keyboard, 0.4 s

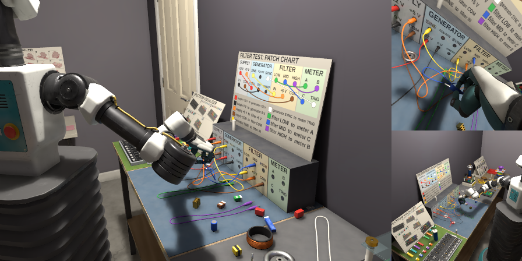R 13 518 1104, -2 100 3, 97 1 25, 0, tips 18 36 106, 18 56 108, 7 45 62, -10 43 56, -22 42 50. Base. Camera 637, -1 32 95, 100 3 0

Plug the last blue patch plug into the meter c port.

> d37 r3 s13 i10 e21 l3 thumb -1 -4 2 index -1 4 2
